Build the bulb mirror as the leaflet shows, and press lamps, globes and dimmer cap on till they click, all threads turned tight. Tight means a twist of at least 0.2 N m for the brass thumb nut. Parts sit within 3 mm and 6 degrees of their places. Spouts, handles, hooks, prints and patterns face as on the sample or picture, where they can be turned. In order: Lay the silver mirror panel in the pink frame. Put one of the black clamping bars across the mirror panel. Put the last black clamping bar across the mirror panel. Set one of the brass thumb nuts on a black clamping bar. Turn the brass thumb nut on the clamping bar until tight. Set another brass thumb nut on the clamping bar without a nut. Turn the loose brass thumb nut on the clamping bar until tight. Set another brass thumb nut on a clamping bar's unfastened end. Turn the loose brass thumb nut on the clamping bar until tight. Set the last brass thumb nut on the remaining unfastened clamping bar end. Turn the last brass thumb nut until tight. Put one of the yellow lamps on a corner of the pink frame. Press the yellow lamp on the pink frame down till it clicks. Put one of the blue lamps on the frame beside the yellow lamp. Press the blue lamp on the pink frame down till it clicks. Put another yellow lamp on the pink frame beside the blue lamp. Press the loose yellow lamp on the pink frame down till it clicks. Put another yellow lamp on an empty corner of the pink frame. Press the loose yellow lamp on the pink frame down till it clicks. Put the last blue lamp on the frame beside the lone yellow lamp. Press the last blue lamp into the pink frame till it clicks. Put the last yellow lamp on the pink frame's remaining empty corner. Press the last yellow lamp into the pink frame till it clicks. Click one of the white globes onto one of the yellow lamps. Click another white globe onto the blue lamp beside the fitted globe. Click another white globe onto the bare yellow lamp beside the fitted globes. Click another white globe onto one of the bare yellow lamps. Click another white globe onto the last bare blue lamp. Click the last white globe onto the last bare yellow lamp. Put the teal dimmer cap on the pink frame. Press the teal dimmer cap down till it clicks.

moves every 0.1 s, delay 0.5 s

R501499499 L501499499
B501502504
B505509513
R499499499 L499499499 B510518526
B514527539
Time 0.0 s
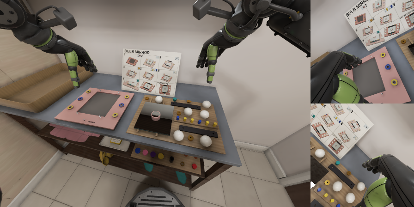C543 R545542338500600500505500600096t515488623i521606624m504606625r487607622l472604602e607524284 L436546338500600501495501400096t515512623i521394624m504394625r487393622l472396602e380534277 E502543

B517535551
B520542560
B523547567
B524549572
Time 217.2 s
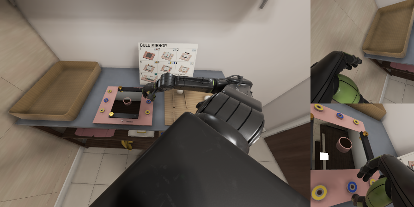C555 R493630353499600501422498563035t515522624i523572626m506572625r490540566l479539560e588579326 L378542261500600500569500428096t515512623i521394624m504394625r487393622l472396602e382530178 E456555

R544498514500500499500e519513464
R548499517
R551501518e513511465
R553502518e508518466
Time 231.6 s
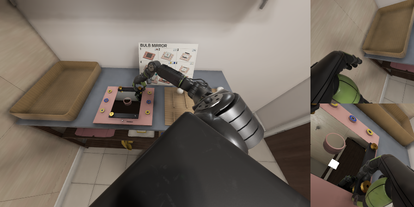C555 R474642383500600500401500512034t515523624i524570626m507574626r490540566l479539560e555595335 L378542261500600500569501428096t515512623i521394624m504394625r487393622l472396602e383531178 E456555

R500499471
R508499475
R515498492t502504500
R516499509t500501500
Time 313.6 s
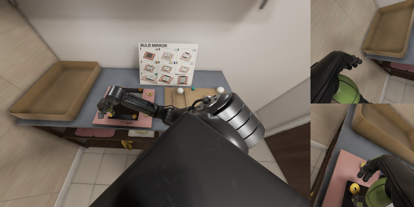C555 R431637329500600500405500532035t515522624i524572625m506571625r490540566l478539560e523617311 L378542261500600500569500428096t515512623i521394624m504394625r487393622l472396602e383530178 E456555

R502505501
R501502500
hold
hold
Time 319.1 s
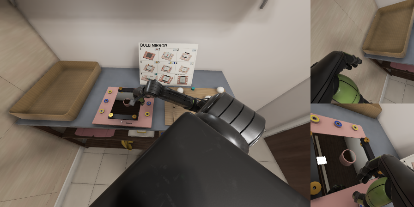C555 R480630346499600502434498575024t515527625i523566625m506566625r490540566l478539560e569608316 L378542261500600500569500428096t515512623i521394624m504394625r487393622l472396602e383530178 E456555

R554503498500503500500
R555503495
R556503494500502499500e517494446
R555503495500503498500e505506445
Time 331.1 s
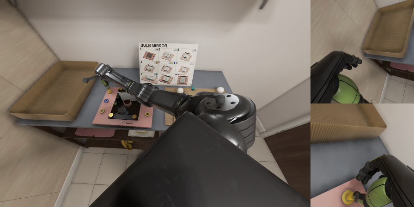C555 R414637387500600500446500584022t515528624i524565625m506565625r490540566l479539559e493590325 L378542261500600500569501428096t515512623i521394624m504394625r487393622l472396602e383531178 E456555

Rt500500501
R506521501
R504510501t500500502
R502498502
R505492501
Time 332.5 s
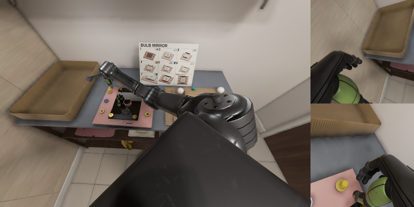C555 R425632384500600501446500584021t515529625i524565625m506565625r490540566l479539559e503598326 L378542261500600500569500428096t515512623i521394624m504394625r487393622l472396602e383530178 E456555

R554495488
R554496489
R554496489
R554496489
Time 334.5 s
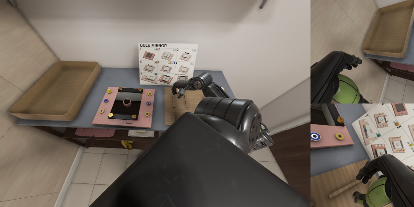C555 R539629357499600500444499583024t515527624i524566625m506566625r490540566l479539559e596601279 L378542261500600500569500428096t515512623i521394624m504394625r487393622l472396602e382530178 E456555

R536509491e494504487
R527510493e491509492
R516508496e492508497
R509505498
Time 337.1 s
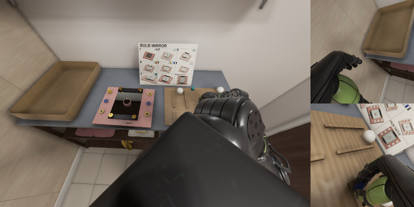C555 R580643347499600500443500582009t515534625i524557626m506558626r490540566l479539559e592601255 L378542261499600500569501428096t515512623i521394624m504394625r487393622l472396602e382531178 E456555

R500492500t501512496i499494498r500500497
R497489500r500500497l500500498
R494489500r500500497l500500498
R486487502t501513496m499493497l500500498
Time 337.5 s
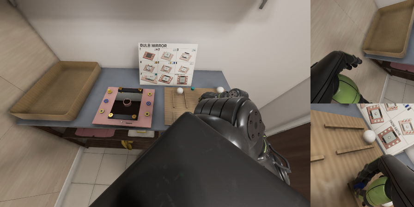C555 R580643347499600500443500582007t515536624i524557625m506558625r490540564l479539558e592601255 L378542261499600500569501428096t515512623i521394624m504394625r487393622l472396602e382531178 E456555

R475482503r500501497l500501498
R463480504i498493498
R454483504t502514496l500501499
R449488505t502514495i498493497r499501499l500501499
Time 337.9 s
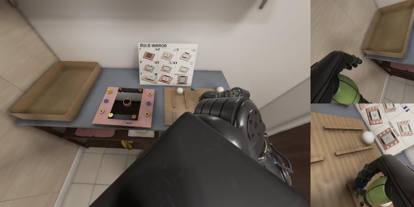C555 R580641347499600500443500582007t515536624i524557625m507558625r491540560l479540555e593601255 L378542261499600500569501428096t515512623i521394624m504394625r487393622l472396602e382531178 E456555

R446492505
R445494505t502515495i498492497m500492497r499501499l500501499e488516526
R444495505m500492496r500502499
R444495505t502515494
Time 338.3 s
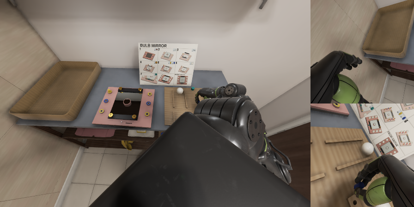C555 R569634348500600500443500582006t515536624i524557625m506558625r491541557l479540552e594601258 L378542261499600500569501428096t515512623i521394624m504394625r487393622l472396602e382531178 E456555

R444495504
R443494504
R444494505
R444495504
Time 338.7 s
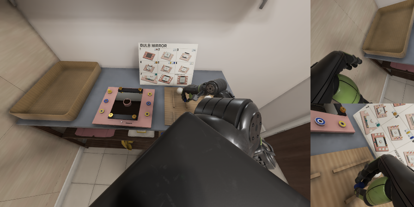C555 R546630350500600500443500582006t515537624i523557625m506558625r490542556l478541551e591606267 L378542261499600500569501428096t515512623i521394624m504394625r487393622l472396602e382531178 E456555

R444496504
R444497504
R444499503
R444501503
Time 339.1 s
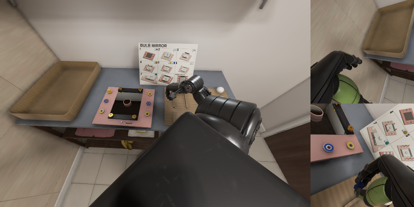C555 R522629352500600500443500582006t515536624i523557625m506558625r490543556l478542551e583613283 L378542261499600500569501428096t515512623i521394624m504394625r487393622l472396602e382531178 E456555

R445502503500499500500
R444502503
R445502503
R445502503
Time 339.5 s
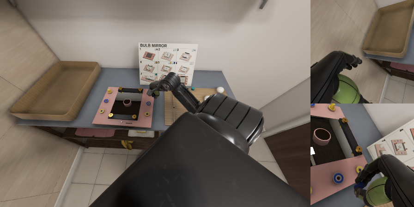C555 R497627355500600500444500583006t515536624i523557625m506558625r490543556l478542551e567617300 L378542261499600500569501428096t515512623i521394624m504394625r487393622l472396602e382531178 E456555

R445503503t501515495
R445503503
R445502503e457488507
R445502503501499501500e464480517
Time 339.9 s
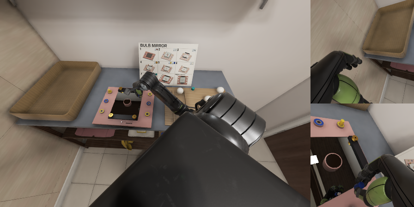C555 R473628357501600499443501582006t515536624i523557625m506558625r490543556l478542551e545619309 L378542261500600500569500428096t515512623i521394624m504394625r487393622l472396602e383531178 E456555

R447503503e469474523
R452505504e471472521
R459507504e473475514
R472506503e479484505
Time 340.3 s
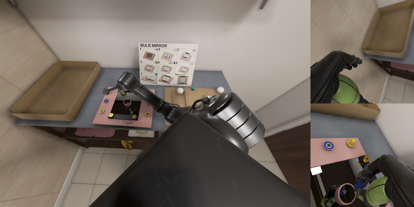C555 R448630359501600499443501582006t515536624i523557625m506558625r490543556l478542551e524617313 L378542261500600500569500428096t515512623i521394624m504394625r487393622l472396602e383531178 E456555

R485504501
R495502500
hold
R501500500
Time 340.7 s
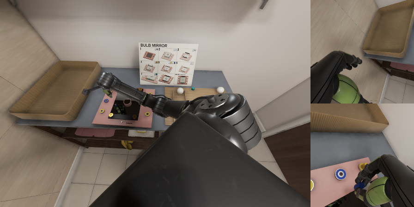C555 R425632360501600500443500582006t515536624i523557625m506558625r490543556l478542551e509606321 L378542261500600500569500428096t515512623i521394624m504394625r487393622l472396602e383530178 E456555

hold
hold
hold
hold
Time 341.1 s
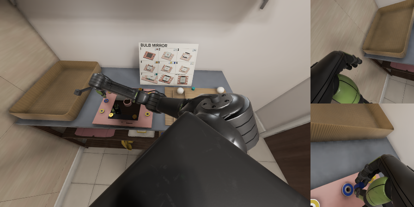C555 R416634361501600500443500582006t515536624i523557625m506558625r490543556l478542551e503601322 L378542261500600500569500428096t515512623i521394624m504394625r487393622l472396602e383530178 E456555

hold
R503499500
R504499500
hold
hold
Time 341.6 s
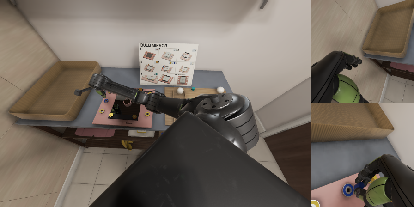C555 R416634361500600500443500582006t515536624i523557625m506558625r490543556l478542551e502601322 L378542261500600500569500428096t515512623i521394624m504394625r487393622l472396602e383530178 E456555

hold
R500501498500500501500
R499505497501500501500
R499509496501500502500
R499511495501500502500
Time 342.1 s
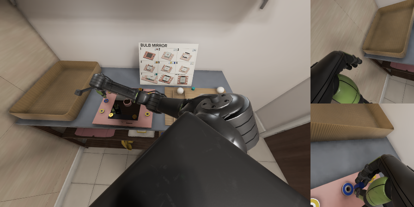C555 R416634361500600500443500582006t515536624i523557625m506558625r490543556l478542551e503602322 L378542261500600500569500428096t515512623i521394624m504394625r487393622l472396602e383530178 E456555

R500509497
R501508499
R501505500
R501502500
R502500500
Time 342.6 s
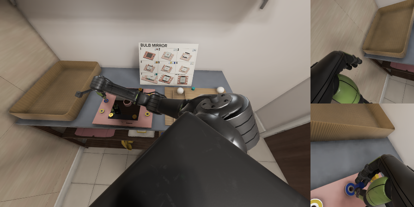C555 R415637360498600501443499582006t515536624i523557625m506558625r490543556l478542551e503603321 L378542261500600500569500428096t515512623i521394624m504394625r487393622l472396602e383530178 E456555

hold
hold
R501499500
Rt500511497i499494498m500494498
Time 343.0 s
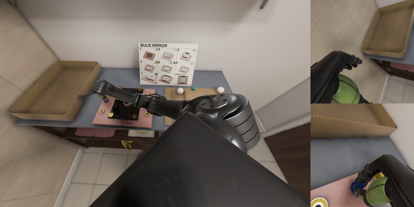C555 R415641359498600501443498582006t515536624i523557625m506558625r490543556l478542551e504604320 L378542261500600500569500428096t515512623i521394624m504394625r487393622l472396602e383530178 E456555

Rt500504499i500498499m500498499
Rt500499500i500501500m500501500
Rt500497500i500504500m500503500
Rt500495500i500505500m500505500
Rt500494500i500507500m500506500r500498504l500498504
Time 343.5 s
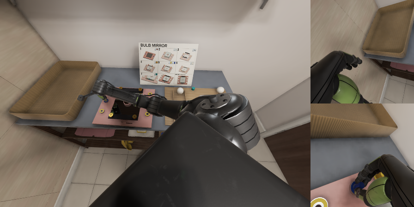C555 R415641360498600501443498582006t515536624i523557625m506558625r490543556l478542551e504604320 L378542261500600500569500428096t515512623i521394624m504394625r487393622l472396602e383530178 E456555

Rt500496500i500505500l500499503
Rm500502500r500498507l501498506
Rr500500504
R502494500r500500502l500500503
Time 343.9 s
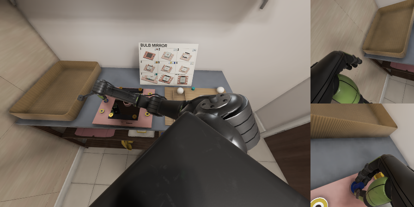C555 R415641360498600501443498582012t515534624i523559625m506560625r490543556l478542551e504604320 L378542261500600500569500428096t515512623i521394624m504394625r487393622l472396602e383530178 E456555

R501489500r500500502l500500502
R500486504l500500502
R498487507r500500502
R496493511499500499500r500500502
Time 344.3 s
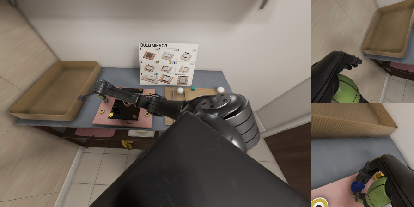C555 R415641359498600501443498582021t515529624i523565625m506565625r490541561l478540556e504604320 L378542261500600500569500428096t515512623i521394624m504394625r487393622l472396602e383530178 E456555

R495500512499500498500
R498505508499500498500r500499501
R501510503
R504513501
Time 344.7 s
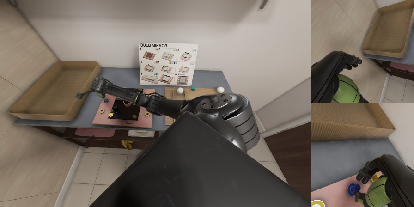C555 R414637361497600501443497582022t515529624i523565625m506565625r490541564l478539559e503603320 L378542261500600500569500428096t515512623i521394624m504394625r487393622l472396602e383530178 E456555

R506519500
R507522500t501500501
R507524501t501500501
R506525501
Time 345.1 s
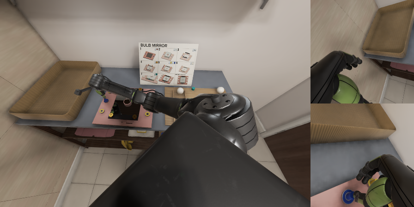C555 R413637365500600500443500582022t515529624i523565625m506565625r490540566l478539559e500600322 L378542261500600500569500428096t515512623i521394624m504394625r487393622l472396602e383530178 E456555

R506525502
hold
Rt501498502
R505522501
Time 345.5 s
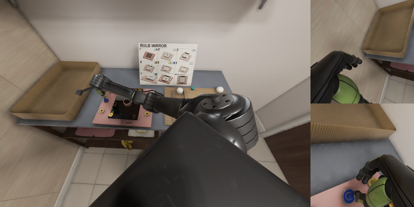C555 R412638366498600500442499582021t514530624i523565625m506565625r490540566l478539559e498600323 L378542261499600501569501428096t515512623i521394624m504394625r487393622l472396602e382531180 E456555

R503510501
R501498501t501497501
R505492501
R513489499
R529486496t499500500e526509507
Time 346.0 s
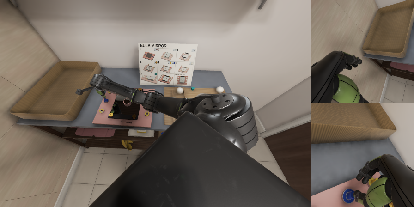C555 R412638366498600499442500582021t515530624i523565625m506565625r490540566l478539559e498600323 L378542262499600501569501428096t515512623i521394624m504394625r487393622l472396602e382531180 E456555

R542485495t499500499i500501500m500501500e537512509
R550490496
R554495496
R555496496499501500500
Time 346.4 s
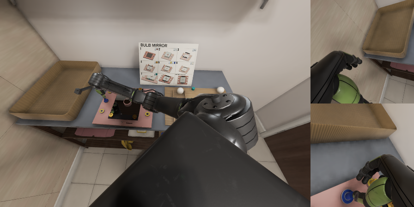C555 R414636365501600499443501582023t516528625i523565625m506565625r490540566l478539559e500599322 L378542261500600500569500428096t515512623i521394624m504394625r487393622l472396602e383530178 E456555

R556496495
R557496495
R557496495
R557496496
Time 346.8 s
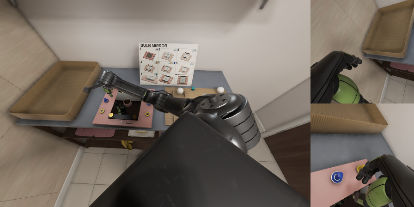C555 R429632363500600500443500582023t515528624i523566625m506566625r490540566l478539559e515605325 L378542261500600500569501428096t515512623i521394624m504394625r487393622l472396602e383530178 E456555

R556496496
R557496496e559486494
R557496495e561481492
R557496495
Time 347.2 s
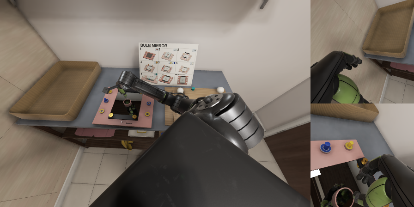C555 R453630361500600500443500582024t515527624i523566625m506566625r490540566l478539559e537610325 L378542261500600500569500428096t515512623i521394624m504394625r487393622l472396602e383531178 E456555

R556497495
R555497495e551479470
R555498494500501500500e542490457
R556501494e537493450
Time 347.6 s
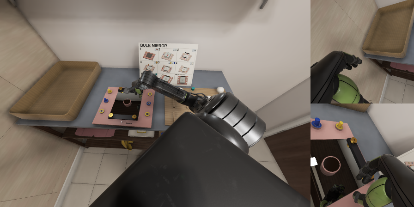C555 R477629358500600500443500582024t515527624i523566625m506566625r490540566l478539559e561606322 L378542261500600500569500428096t515512623i521394624m504394625r487393622l472396602e383531178 E456555

R557503494e532491448
R558503495
R558503495
R557503495e512494448
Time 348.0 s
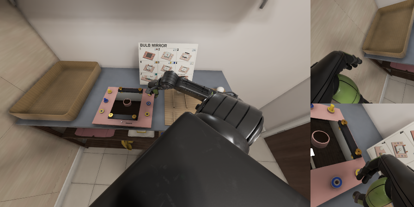C555 R501627356500600500443500582024t515527624i523566625m506566625r490540566l478539559e586596313 L378542261500600500569500428096t515512623i521394624m504394625r487393622l472396602e382531178 E456555

R556503495e499507449
R557504494e489516453
R556504493500500499500e487514462
R555504494e487512471
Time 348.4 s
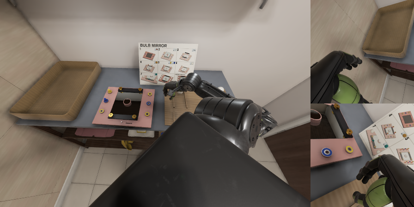C555 R525628354499600500443500582024t515527624i523566625m506566625r490540566l478539559e601592290 L378542261500600500569500428096t515512623i521394624m504394625r487393622l472396602e382531178 E456555

R554504494e492506479
R554504494e492506486
R554504494e495503491
R551505495
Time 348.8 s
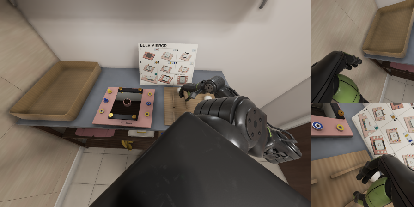C555 R550629352499600500443499582024t515527624i523566625m506566625r490540566l478539559e601594268 L378542261500600500569501428096t515512623i521394624m504394625r487393622l472396602e382531178 E456555

R547507495
R539508496
R530509497
R518507498
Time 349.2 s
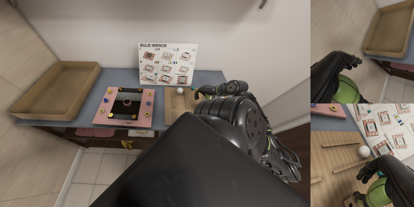C555 R574631349499600500443499582024t515527624i523566625m506566625r490540566l478539559e597597258 L378542261500600500569501428096t515512623i521394624m504394625r487393622l472396602e382530178 E456555

R508504499
R503501500
hold
hold
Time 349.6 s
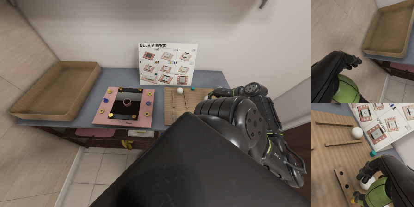C555 R594634347499600500443499582024t515527624i523566625m506566625r490540566l478539559e597596256 L378542261499600500569501428096t515512623i521394624m504394625r487393622l472396602e382531178 E456555

hold
hold
R499500500
R498500500
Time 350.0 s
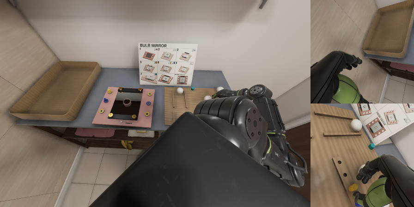C555 R600636346499600500443500582024t515527624i523566625m506566625r490540566l478539559e598595256 L378542261499600500569501428096t515512623i521394624m504394625r487393622l472396602e382531178 E456555

hold
R498499500
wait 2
R500504501
R500508501t500504500i500495500m500495500
R500512501
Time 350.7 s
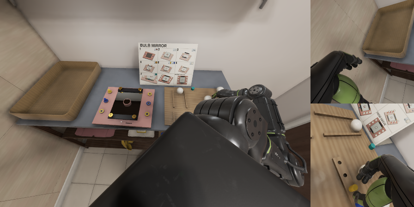C555 R599636347500600500443500582024t515527624i523566625m506566625r490540566l478539559e598596256 L378542261499600500569501428096t515512623i521394624m504394625r487393622l472396602e382531178 E456555

R500514500499500499500t500504500i500495500m500495500
R499511500t500504500i500495500m500495500
R499506500i500495500m500495500
Rt500503500i500495500m500495500
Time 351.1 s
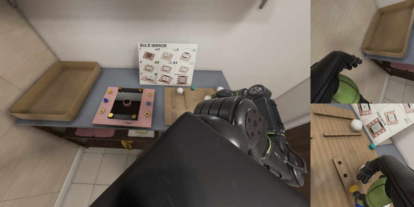C555 R599637347500600500443500582024t515527624i523566625m506566625r490540566l478539559e598596257 L378542261499600500569501428096t515512623i521394624m504394625r487393622l472396602e382531178 E456555

R500500500t500499500i500494500m500497500
Rt500504499i500498499m500498499
Rt501511497i499496498m500496498r500501498l501500498
R500499500t502518494i498494497m499494496r500500497
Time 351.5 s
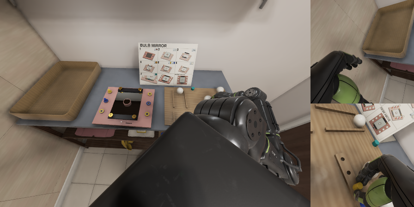C555 R599642347500600499443501582014t515532624i524560625m506560625r490540566l478539559e596597257 L378542261499600500569501428096t515512623i521394624m504394625r487393622l472396602e382531178 E456555

R500495500t501514496i498494498l501500497
R499490500t501513496i498493498m500493497r500500497
R496489500i499492497r500500497l500500498
R491489500t501510497i499493497m500494498r500500497l500500498
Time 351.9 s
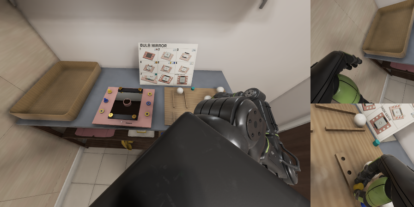C555 R599643347500600499443501582009t515532624i524556626m506557626r490540566l478539559e596598257 L378542261499600500569501428096t515512623i521394624m504394625r487393622l472396602e382531178 E456555

R480484500r500500497l500500498
R469480499l500501498
R460482500r500501497l500501498
R453486502
